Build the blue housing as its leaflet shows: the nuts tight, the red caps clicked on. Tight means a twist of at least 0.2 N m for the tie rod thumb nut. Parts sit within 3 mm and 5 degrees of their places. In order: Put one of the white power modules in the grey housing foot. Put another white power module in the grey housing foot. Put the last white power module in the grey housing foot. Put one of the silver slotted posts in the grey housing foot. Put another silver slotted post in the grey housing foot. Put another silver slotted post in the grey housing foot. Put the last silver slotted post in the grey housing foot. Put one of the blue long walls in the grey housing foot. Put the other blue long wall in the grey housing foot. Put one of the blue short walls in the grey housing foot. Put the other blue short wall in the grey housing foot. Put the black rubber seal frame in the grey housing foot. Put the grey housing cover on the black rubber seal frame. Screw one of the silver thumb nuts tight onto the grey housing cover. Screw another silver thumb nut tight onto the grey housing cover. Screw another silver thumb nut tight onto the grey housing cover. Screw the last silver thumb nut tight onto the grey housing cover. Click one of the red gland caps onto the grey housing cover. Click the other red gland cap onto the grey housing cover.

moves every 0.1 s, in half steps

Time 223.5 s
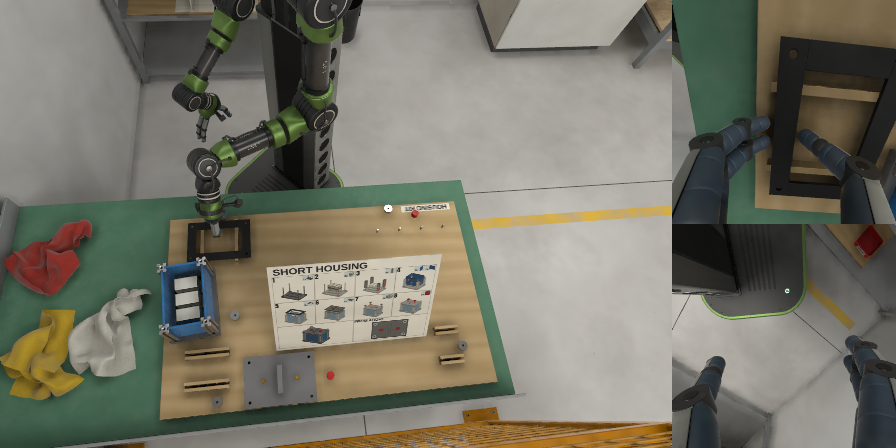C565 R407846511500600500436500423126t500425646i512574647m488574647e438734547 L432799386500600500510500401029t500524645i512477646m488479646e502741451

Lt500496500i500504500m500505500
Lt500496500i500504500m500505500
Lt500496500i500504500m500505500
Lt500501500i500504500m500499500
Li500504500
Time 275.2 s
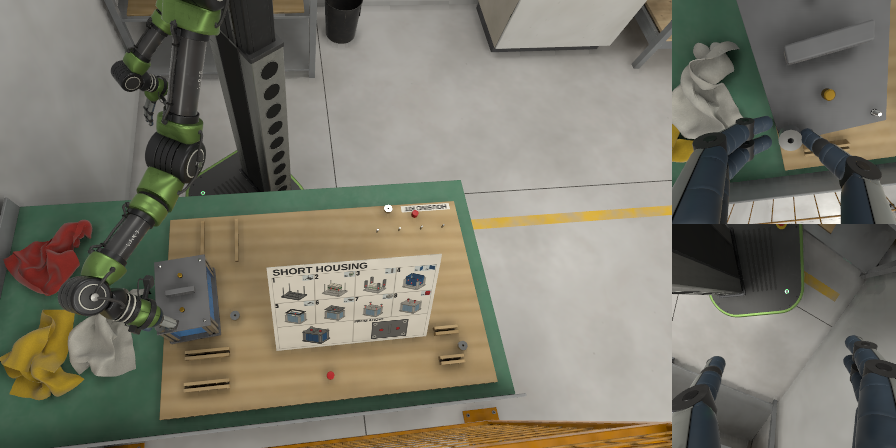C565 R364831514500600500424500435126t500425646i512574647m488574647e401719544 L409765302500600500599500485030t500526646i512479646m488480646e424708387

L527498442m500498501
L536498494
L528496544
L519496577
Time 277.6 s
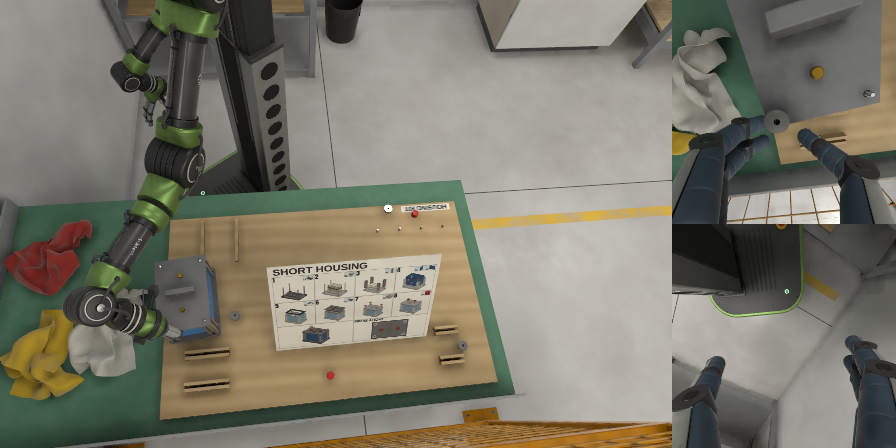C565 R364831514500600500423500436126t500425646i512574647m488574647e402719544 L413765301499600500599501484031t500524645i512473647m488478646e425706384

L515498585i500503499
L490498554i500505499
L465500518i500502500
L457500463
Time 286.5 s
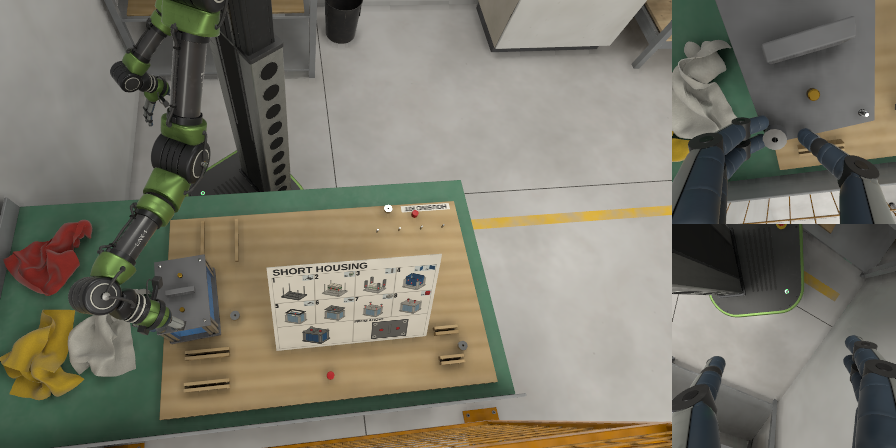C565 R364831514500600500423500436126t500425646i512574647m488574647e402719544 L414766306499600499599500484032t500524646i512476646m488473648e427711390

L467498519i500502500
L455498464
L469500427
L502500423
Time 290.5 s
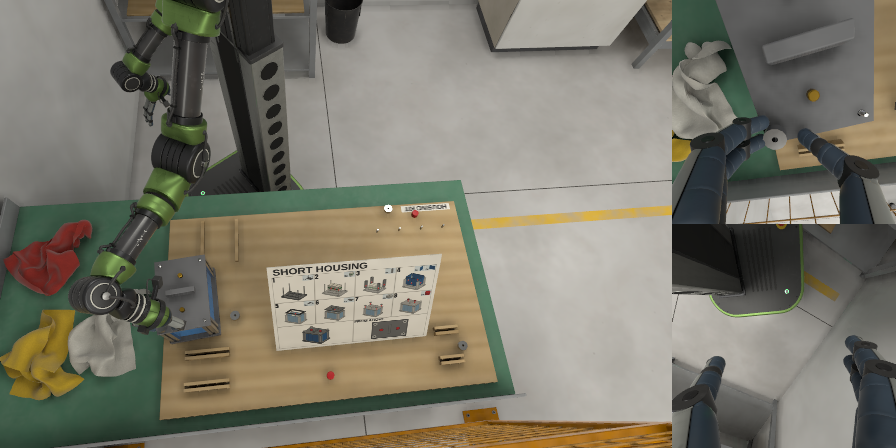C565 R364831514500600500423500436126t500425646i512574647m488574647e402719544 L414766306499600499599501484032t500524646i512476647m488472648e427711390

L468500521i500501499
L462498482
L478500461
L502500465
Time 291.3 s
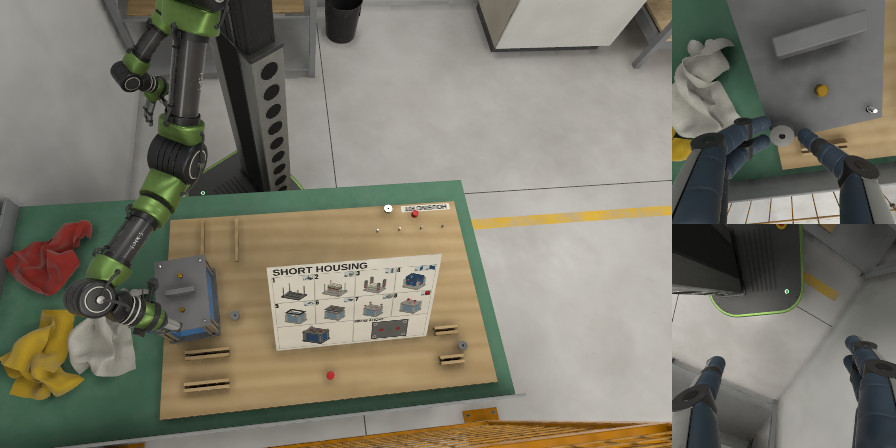C565 R364831514500600500424500436126t500425646i512574647m488574647e401719544 L412766303500600500599500484029t500524646i512478646m488478647e426709387

hold
hold
Lt500496500i500503500m500504500
Lt500495500i500504500m500505500
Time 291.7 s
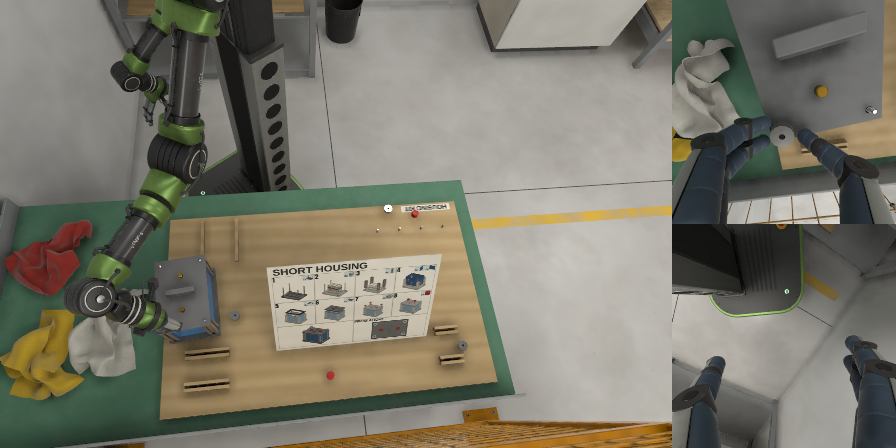C565 R364831514500600500423500436126t500425646i512574647m488574647e401719544 L412766303500600500599500484028t500523646i512478646m488478647e426709387

Lt500495500m500505500
Lt500495500i500504500m500505500
Lt500497500i500504500m500502500
Lt500500499i500504501m500500499
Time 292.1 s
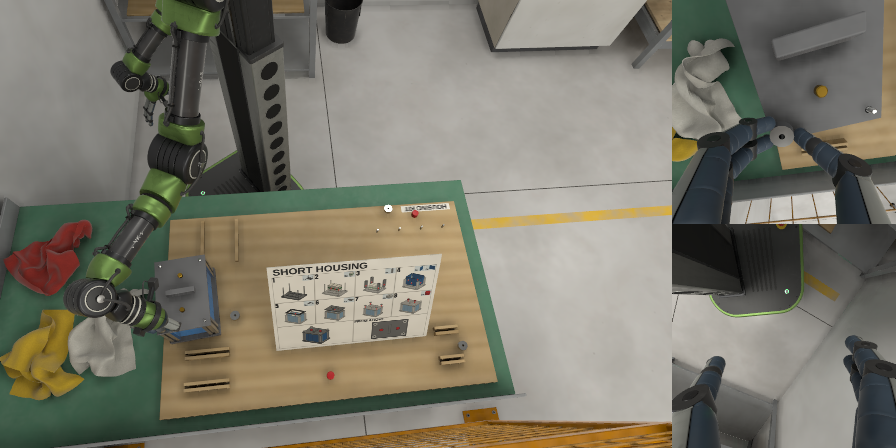C565 R364831514500600500424500436126t500425646i512574647m488574647e401719544 L412766303500600500599500484020t500519646i512483647m488482647e426709387

Lt500495498i500502499m500505498
Lt500484494i500509497m500512496
Lt500476489i500516493m500519493
Lt500474487i500519492m500521492
L500498503500504500500m500521491
L500496503500524500500
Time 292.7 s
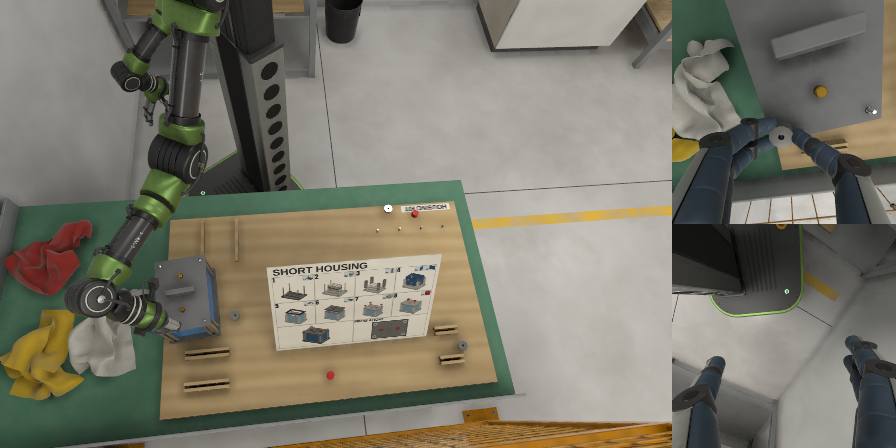C565 R364831514500600500424500436126t500425646i512574647m488574647e401719544 L412766303500600500599500484015t500516645i512484646m488483646e426709387

L498496501500548500500
L498496501500566500500
L498496501499574498500
L500496503499574498500
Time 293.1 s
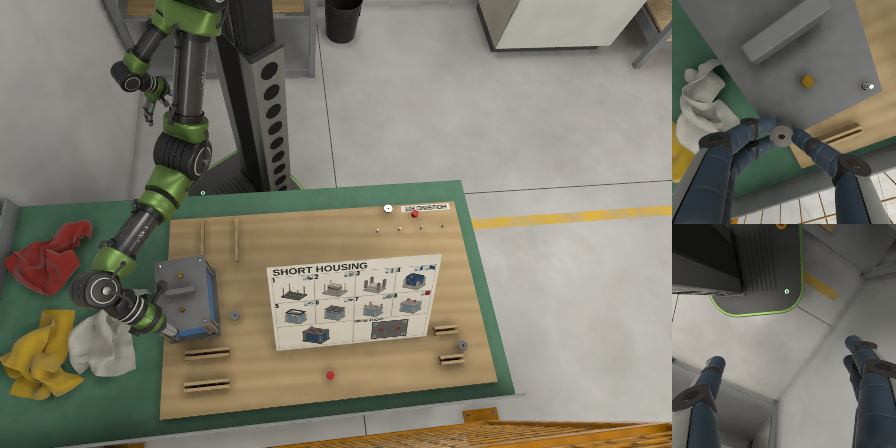C565 R364831514500600500424500436126t500425646i512574647m488574647e401719544 L412766303500600501588501453014t500516644i512483646m488485646e427712392

L501496504499570498500i500520491m500518493
L501496504498550501500
hold
hold
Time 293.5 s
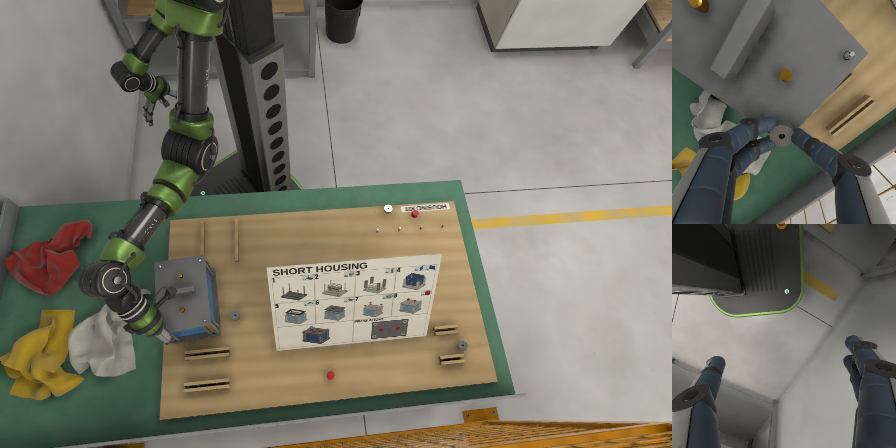C565 R364831514500600500423500436126t500425646i512574647m488574647e401719544 L412766303500600500569500428014t500515644i512484646m488486646e430715396

hold
hold
L501496504500526500500
L501496504500552500500
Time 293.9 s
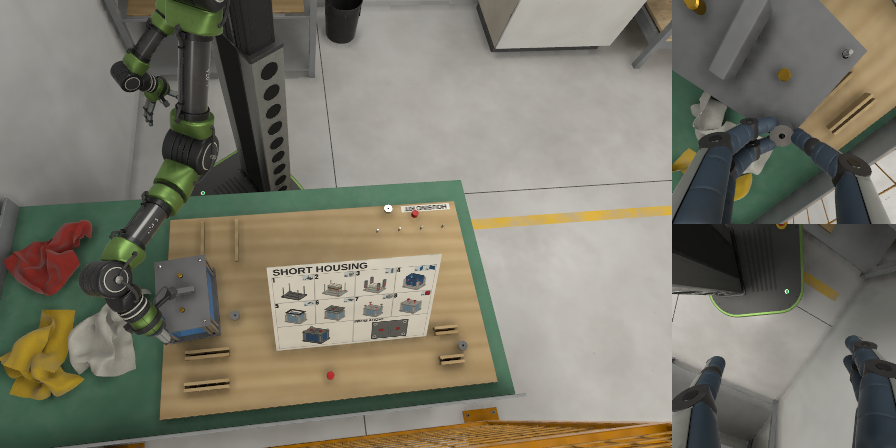C565 R364831514500600500424500436126t500425646i512574647m488574647e401719544 L412766303499600500566501425014t500515644i512484646m488486646e430715397

L501496504500572500500
L501496504499576498500
L501496504499578498500
L501496504499574498500
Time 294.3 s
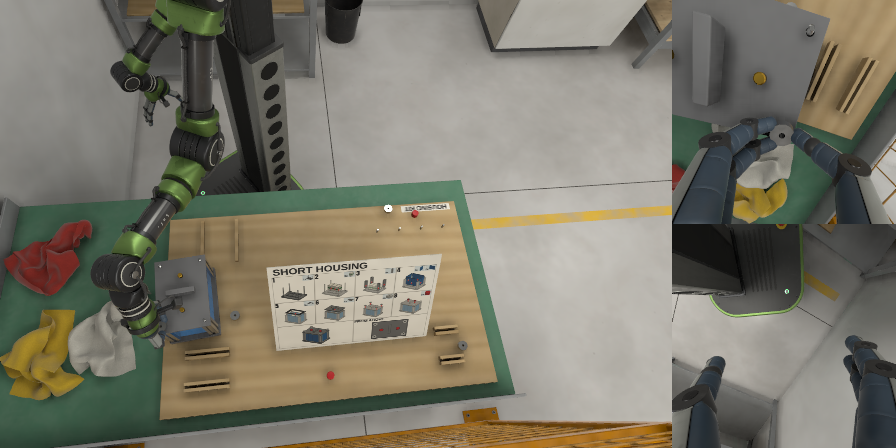C565 R364831514500600500423500436126t500425646i512574647m488574647e402719544 L411766303500600501529500404013t500515644i512483646m488487646e433718401

L503496503498552501500t500477489m500515494
L504496505498528501500
hold
hold
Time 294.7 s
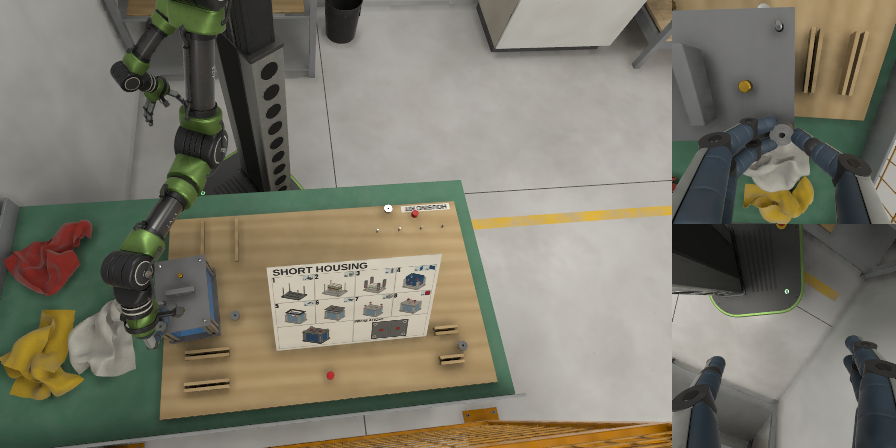C565 R364831514500600500423500436126t500425646i512574647m488574647e402719544 L411766303500600500507500400013t500516644i512483646m488487646e435718403

hold
L501498504500500500500
Li500521491
hold
hold
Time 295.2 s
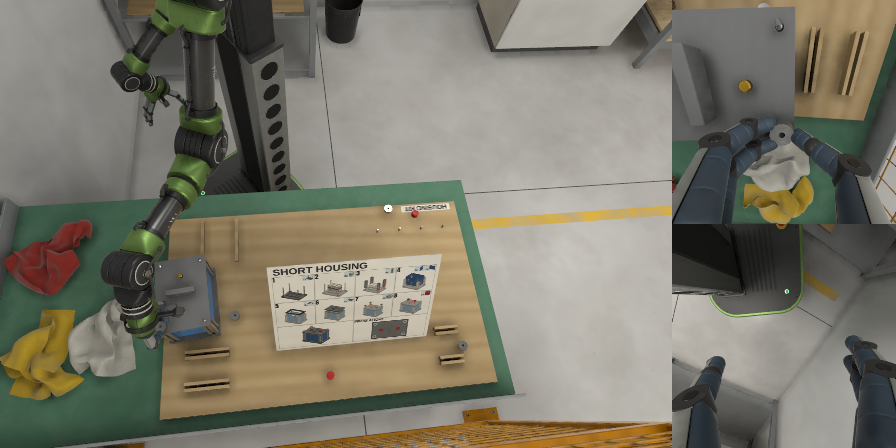C565 R364831514500600500424500436126t500425646i512574647m488574647e401719544 L411766303500600500508500400013t500516644i512483646m488487646e435718403

Lt500480491i500518492m500512495
L503496503t500491497i500508497m500505498
Lt500501500i500499500m500499500
Lt500502500i500499500m500498500
L503498503t500503500i500498500m500497500
Lt500503500i500497500m500496500
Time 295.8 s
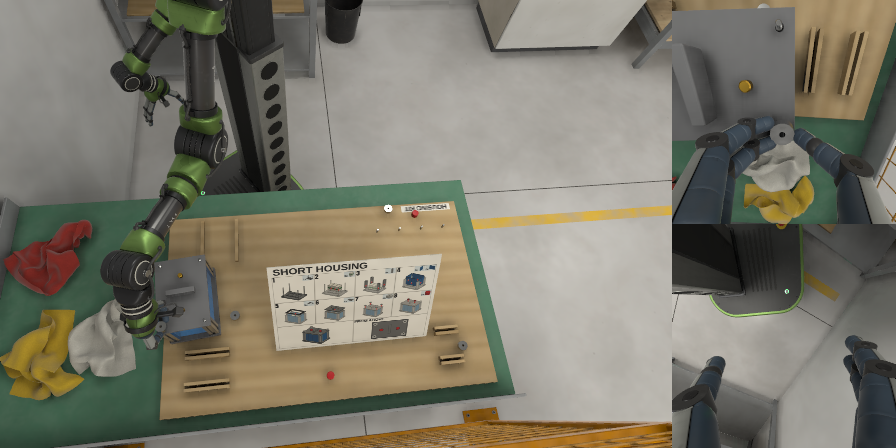C565 R364831514500600500424500436126t500425646i512574647m488574647e401719544 L411766303500600500507500400019t500519645i512481646m488485646e435718403

Lt500511500i500490500m500486500
Lt500514500i500487500m500479500
Lm500484500
Lt500506500m500493500
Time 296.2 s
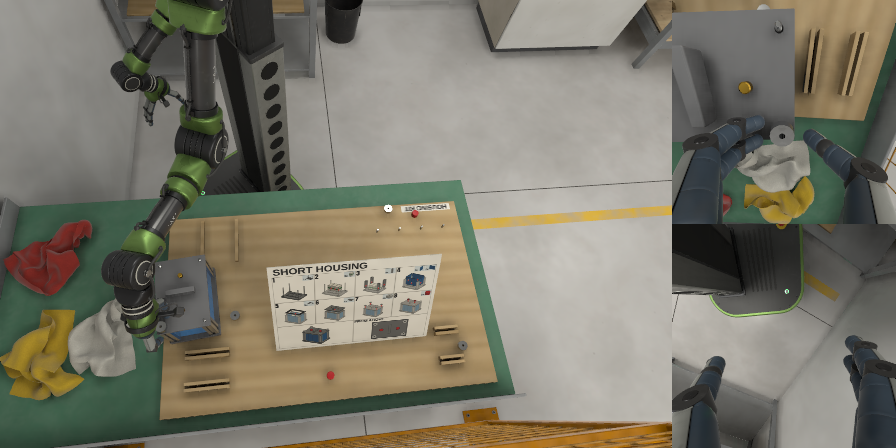C565 R364831514500600500424500436126t500425646i512574647m488574647e401719544 L411766303500600500507500400046t500531645i512469647m488467646e435718403

hold
hold
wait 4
L501496502
L505474503
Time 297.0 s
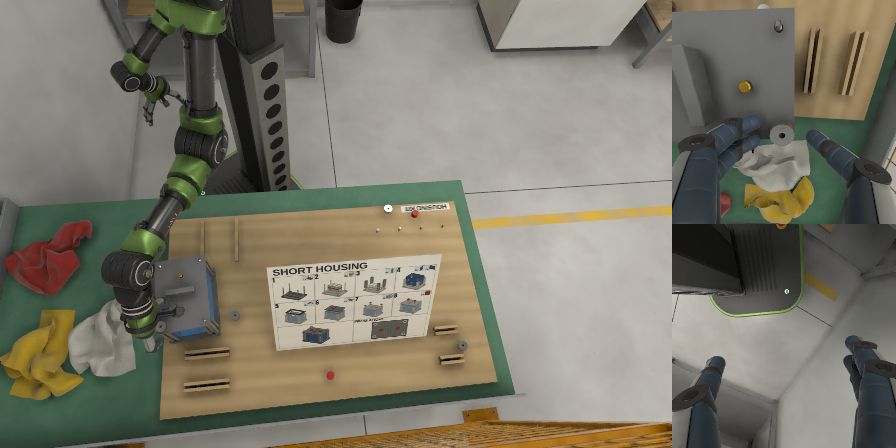C565 R364831514500600500424500436126t500425646i512574647m488574647e401719544 L411766303500600500507500400049t500533645i512467646m488466646e435718403

L512446506
L540438514500498500500
L573450526500496500500
L602474536502492499500
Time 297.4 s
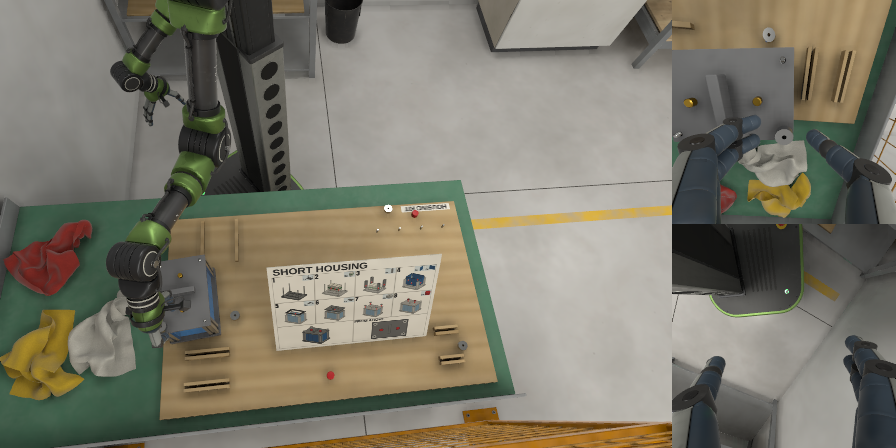C565 R364831514500600500424500436126t500425646i512574647m488574647e401719544 L419757305500600500509500400049t500533645i512467646m488466646e436719404

L614490539502490499500
L615506540502490499500
L613518537502490499500
L603540538500488500500
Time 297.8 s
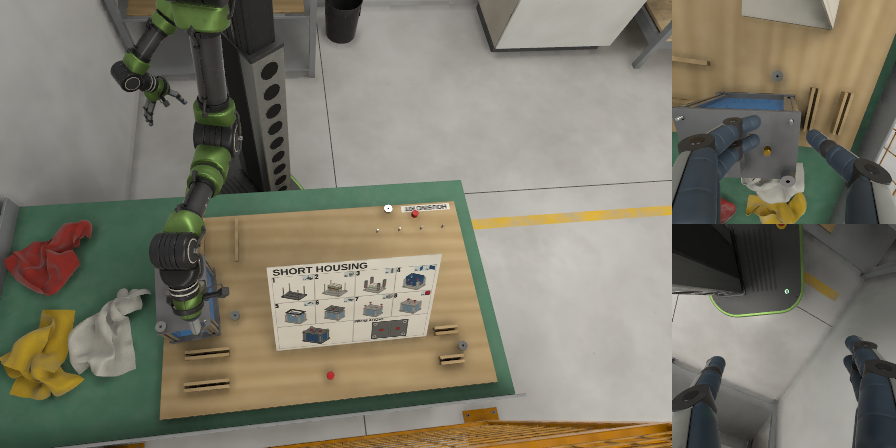C565 R364831514500600500423500436126t500425646i512574647m488574647e401719544 L439758311500600501515501401049t500533645i512467646m488466646e442722411

L592560536500486500500
L566582531500486500500
L541596526499486498500
L518598519499488498500
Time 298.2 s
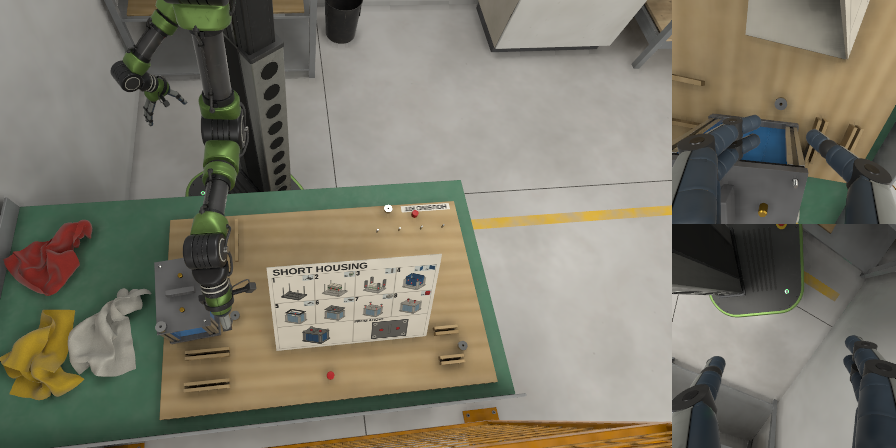C565 R364831514500600500423500436126t500425646i512574647m488574647e401719544 L450773316500600500523501403050t500533645i512467646m488466646e445724418

L504592515499490498500
L499578508500492500500
L498564504
L498544501
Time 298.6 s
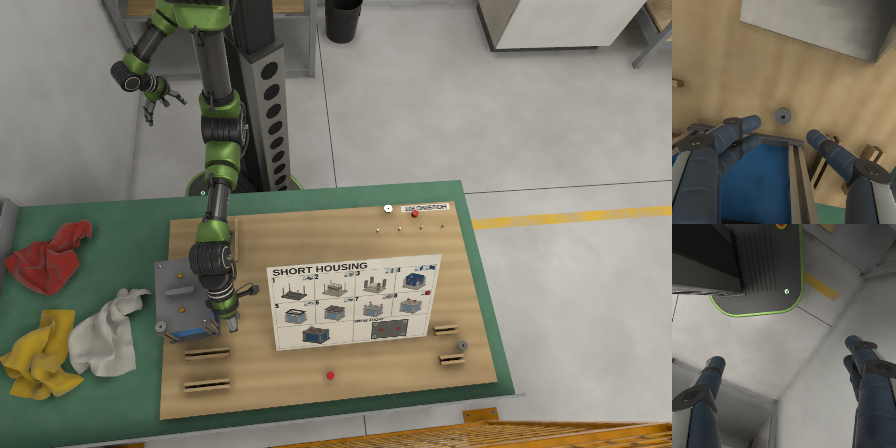C565 R364831514500600500424500436126t500425646i512574647m488574647e401719544 L450786317500600501527501404050t500533645i512467646m488466646e445724420

L498528501
hold
L500506503
L501500502
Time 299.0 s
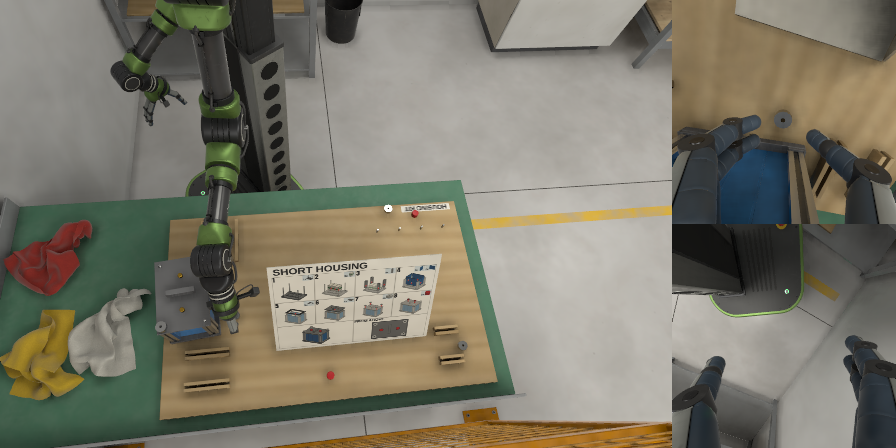C565 R364831514500600500424500436126t500425646i512574647m488574647e401719544 L449789317500600501527501404050t500533645i512467646m488466646e445724420

hold
hold
L501512502t500498500i500502500m500502500
L500528503t500496500i500505500m500505500
L500542503
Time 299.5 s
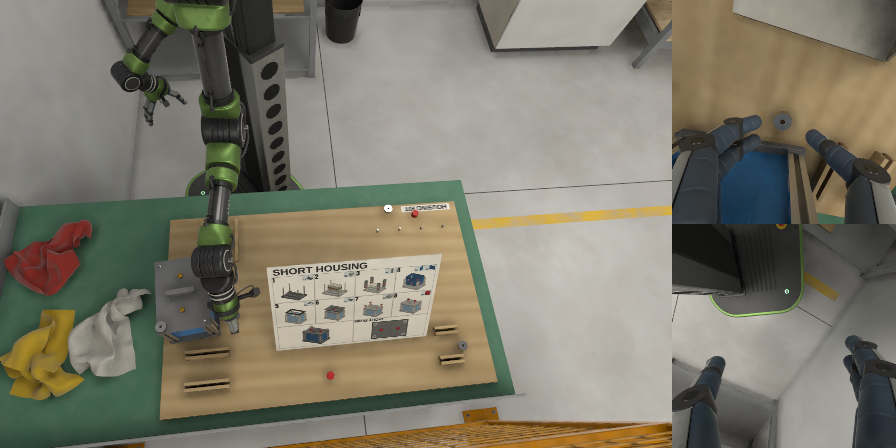C565 R364831514500600500424500436126t500425646i512574647m488574647e401719544 L450790317500600501527501404048t500532645i512468646m488467646e445724420

L500546503t500496500i500505500m500505500
L501540502497500500500t500496500i500505500m500505500
L501530502t500496500i500505500m500505500
L500520503t500496500i500505500m500505500
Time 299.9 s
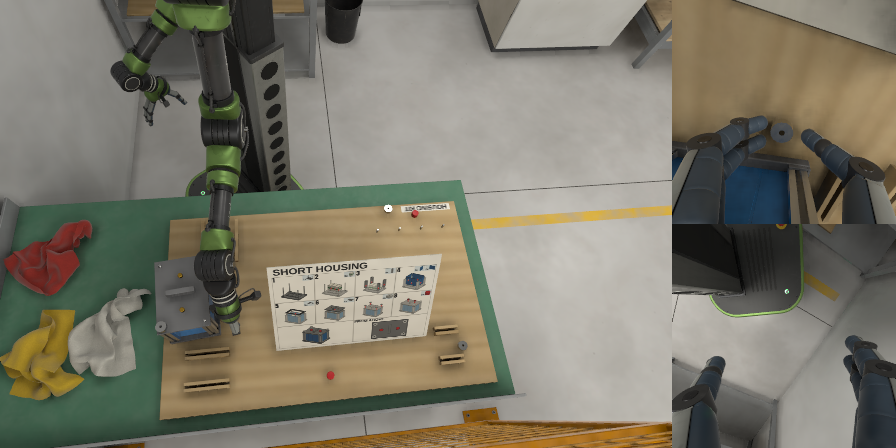C565 R364831514500600500424500436126t500425646i512574647m488574647e401719544 L450798317500600500527500404035t500527645i512475646m488474646e445724419

L500512503t500496500i500505500m500505500
L500506503t500496500i500505500m500504500
Lt500496500i500505500m500504500
Lt500496500i500505500m500504500
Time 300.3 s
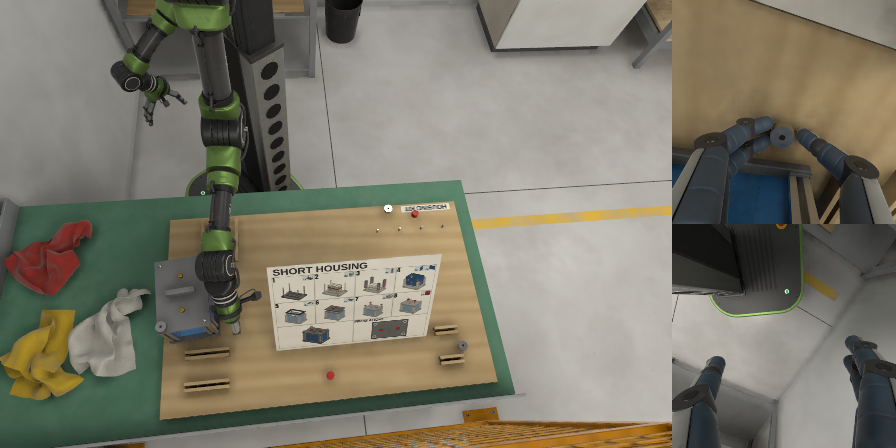C565 R364831514500600500424500436126t500425646i512574647m488574647e401719544 L450800317500600499527500404025t500522645i512480646m488479646e445724418

Lt500496500i500505500m500504500
Lt500496500i500505500m500504500
Lt500501500i500500499m500504500
Li500500499m500505500
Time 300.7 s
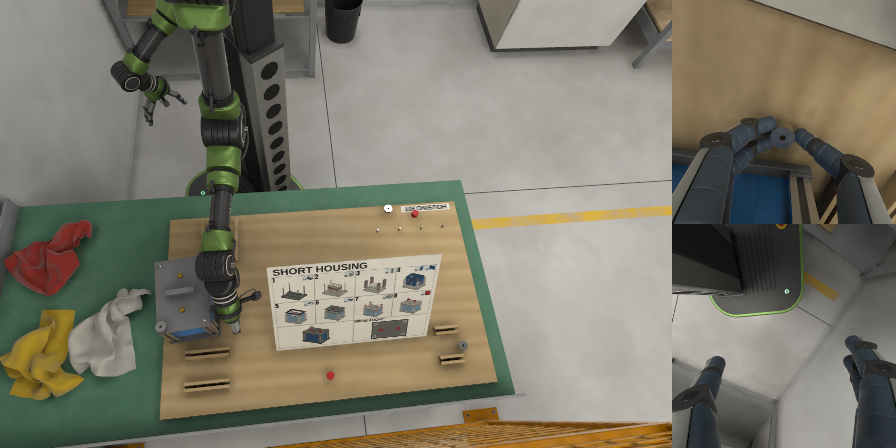C565 R364831514500600500424500436126t500425646i512574647m488574647e401719544 L450800317500600500527500404020t500520645i512483647m488483647e445724418

Lt500496499i500504499m500502499
Lt500491497i500507498m500503498
Lt500493498i500505499m500502499
Lt500493498i500505499m500504499
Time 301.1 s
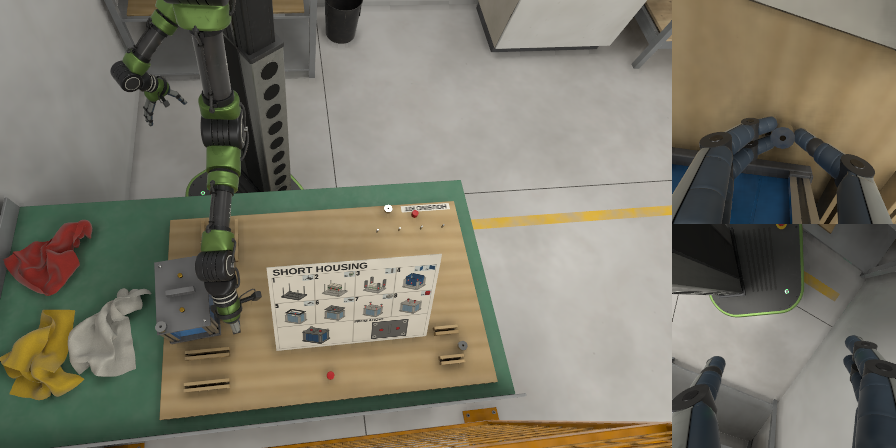C565 R364831514500600500424500436126t500425646i512574647m488574647e401719544 L450800317500600500527500404018t500519645i512484646m488484646e445724418

L501492502i500506498
L501464502m500505498
L504430502502494499500i500507498
L511396504500480497500t500493498
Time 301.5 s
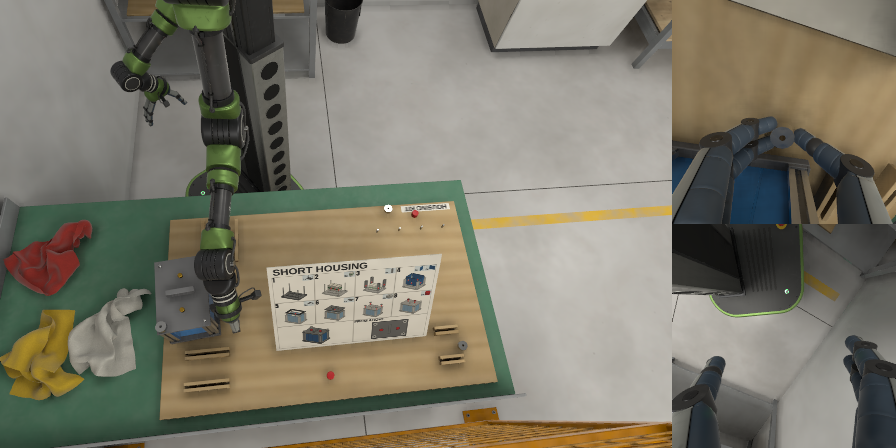C565 R364831514500600500424500436126t500425646i512574647m488574647e401719544 L450795317500600500528500404017t500518645i512484646m488484646e445724419

L518380506501462494500
L518374503499444496500t500492497i500508497m500506498
L512376498500432497500t500491497i500509497m500507498
L498386488499424498500
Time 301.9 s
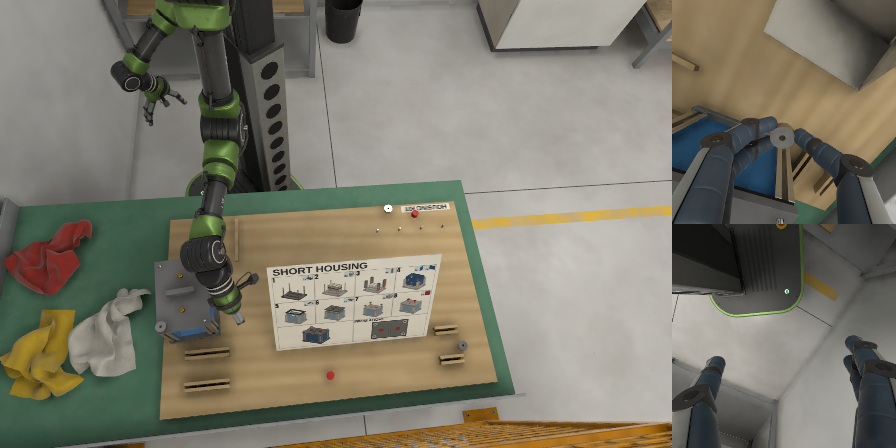C565 R364831514500600500424500436126t500425646i512574647m488574647e401719544 L453775318502600500553499415017t500518645i512484646m488484646e444724419

L486400483500422500500
L471412477498420501500
L459422474498420501500
L447430473498422501500
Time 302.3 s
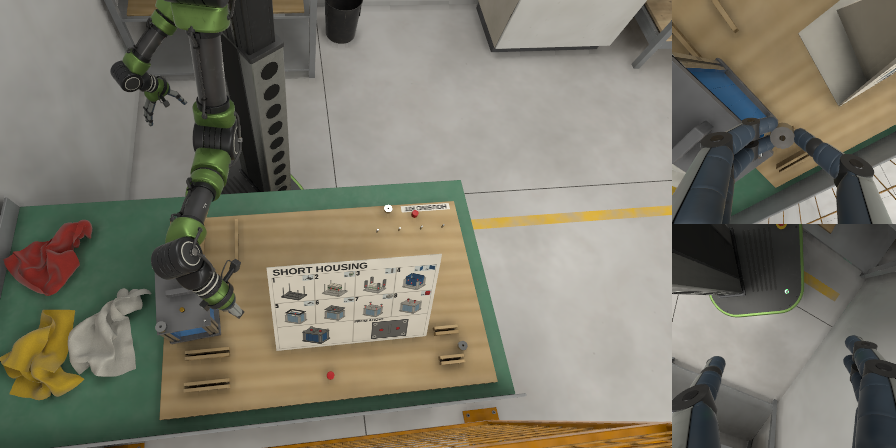C565 R364831514500600500424500436126t500425646i512574647m488574647e401719544 L449759314501600499586499449017t500518645i512485646m488484646e442721408

L444438473501424502500
L446452475501430502500
L453466477501438502500
L465492485500454500500
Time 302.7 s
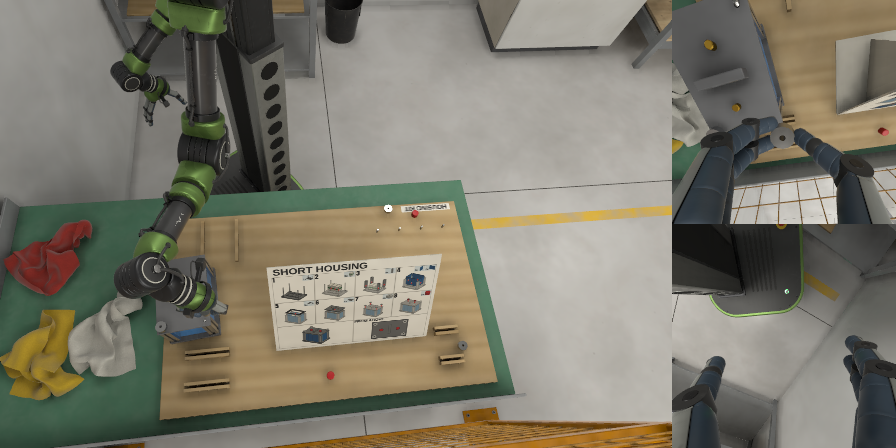C565 R364831514500600500424500436126t500425646i512574647m488574647e401719544 L439751310501600500599499489017t500518645i512485646m488484646e437715394

L478514492500472500500
L490524498501486502500
L496520501
L500512503
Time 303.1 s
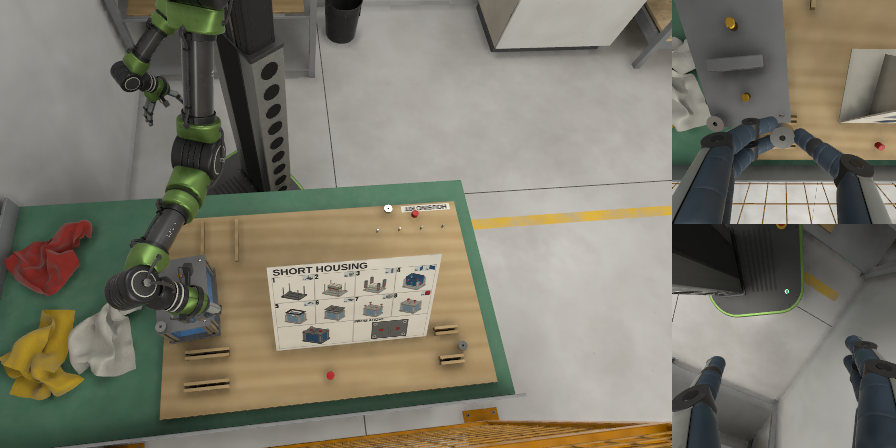C565 R364831514500600500424500436126t500425646i512574647m488574647e401719544 L437754308500600500600500502017t500518645i512485646m488484646e436713391

L500508503
hold
L501502502
hold
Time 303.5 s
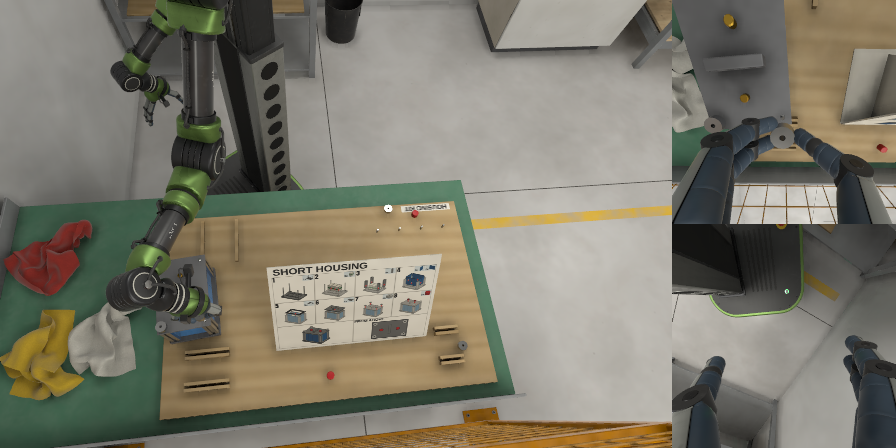C565 R364831514500600500424500436126t500425646i512574647m488574647e401719544 L436755308500600501600500502017t500518645i512485646m488484646e436713391

hold
hold
hold
L500514503
L497528503
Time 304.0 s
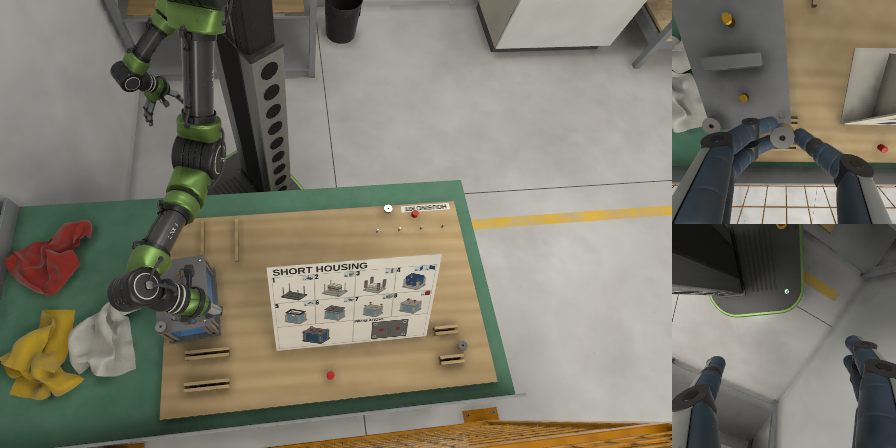C565 R364831514500600500424500436126t500425646i512574647m488574647e401719544 L437757308500600500600500502017t500518645i512485646m488484646e436713391

L497540503
L498536504
L500528503
L501520504
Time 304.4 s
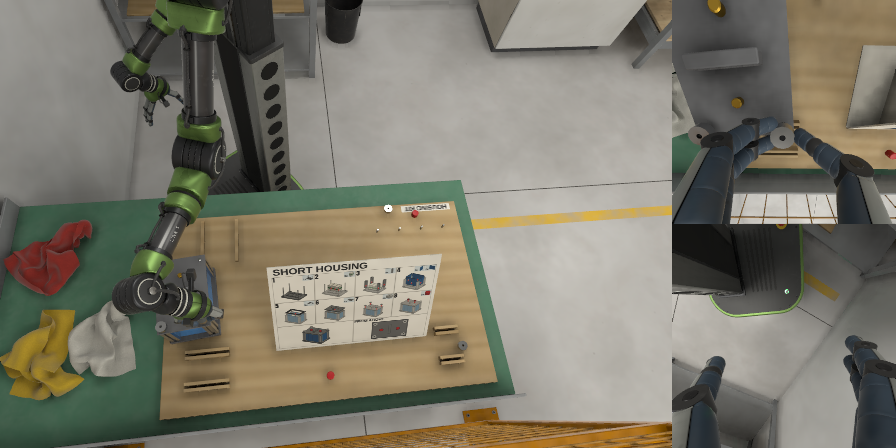C565 R364831514500600500424500436126t500425646i512574647m488574647e401719544 L436763308500600501600500502017t500518645i512485646m488484646e436713392

L500512503
L501508504i500510496
L500506503
L501506502
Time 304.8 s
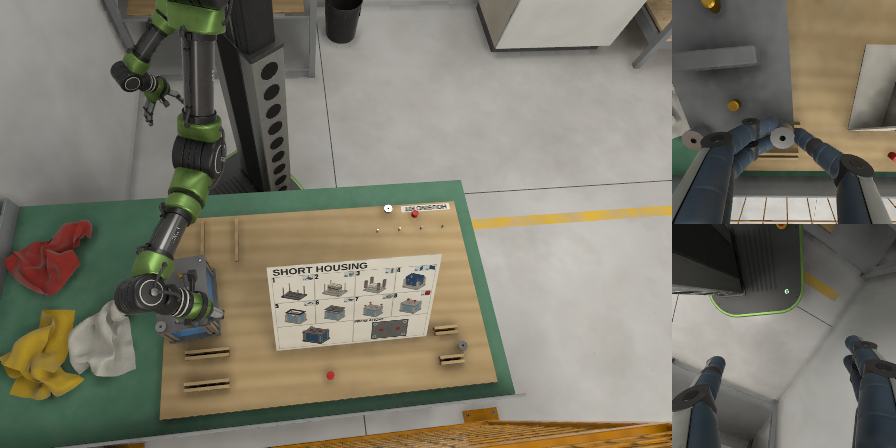C565 R364831514500600500424500436126t500425646i512574647m488574647e401719544 L436765308500600500600500502016t500518645i512485646m488484646e436714392

L501504502
L501502502
L501502502
L501502502499500498500
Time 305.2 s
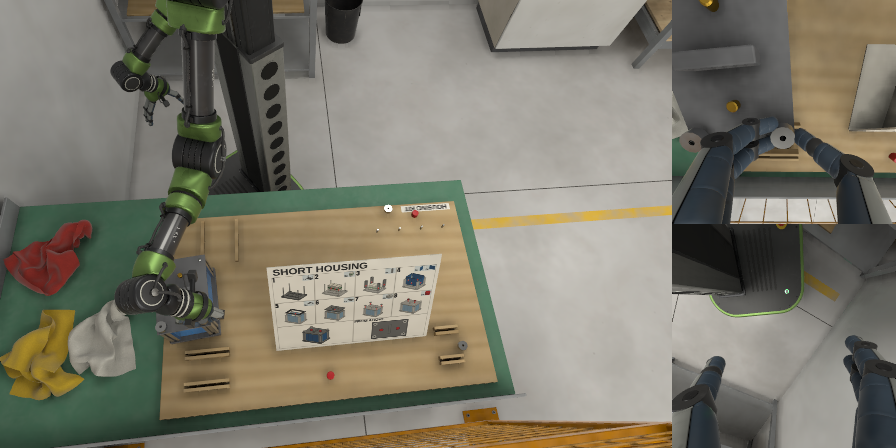C565 R364831514500600500424500436126t500425646i512574647m488574647e401719544 L436766308500600500600500502016t500518645i512485646m488484646e436713392

hold
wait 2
L503498500t500496499i500504499m500503499
L504496499t500499500i500501500m500500501
L511496501t500502500i500499500m500498500
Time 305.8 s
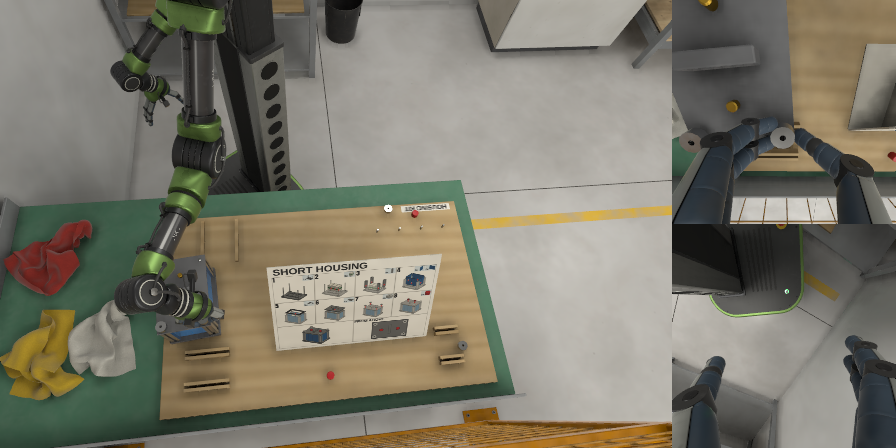C565 R364831514500600500423500436126t500425646i512574647m488574647e401719544 L436765308500600500600500502018t500519645i512484646m488484646e436714392

L518498506t500503500i500498500m500497500
L518498529t500504499i500498499m500497499
L510500551t500502500
L489500543
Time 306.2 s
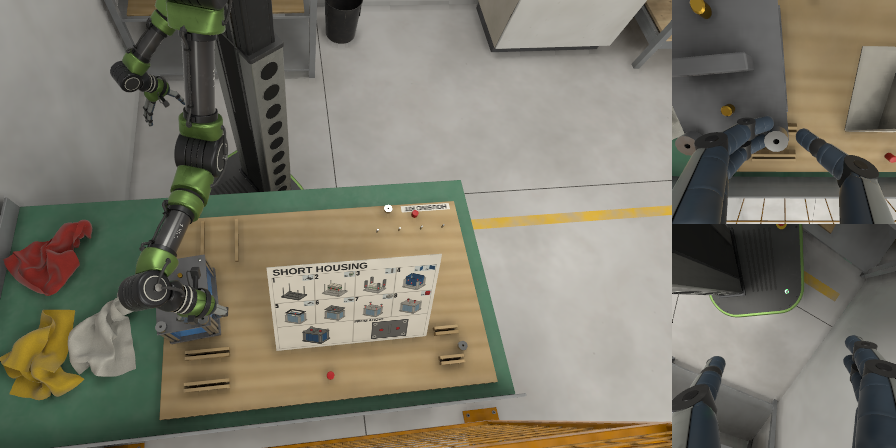C565 R364831514500600500423500436126t500425646i512574647m488574647e401719544 L438765311500600500600500502027t500522645i512481646m488474647e437716396

L466500512m500507498
L466496461m500507498
L481498426i500498500m500501500
L516498425t500501501i500497501m500498501
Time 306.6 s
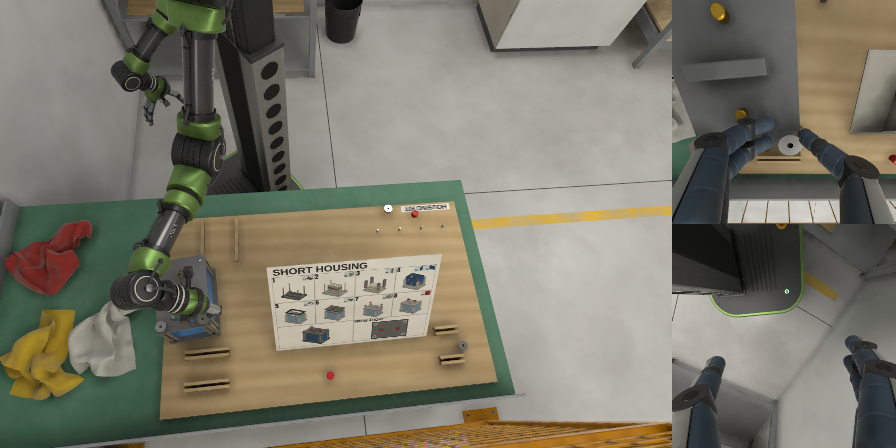C565 R364831515500600500424500436126t500425646i512574647m488574647e401719544 L434765308501600500600499502028t500526646i512481646m488481646e435713392

L537498447
L537500501t500498500
L521498548m500499500
L508496579t500501500i500499500
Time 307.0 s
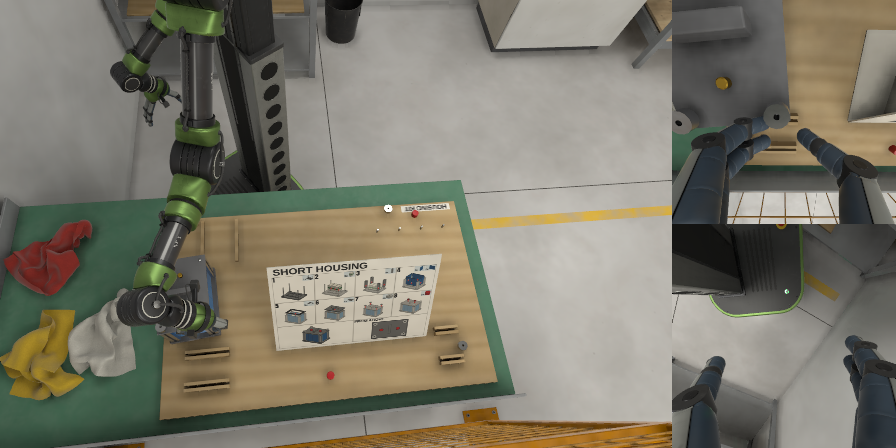C565 R364831514500600500423500436126t500425646i512574647m488574647e401719544 L438766303500600500600500502030t500523646i512474647m488478647e436712389

L500496588
L482498554i500506499
L465500513
L465500457i500501500
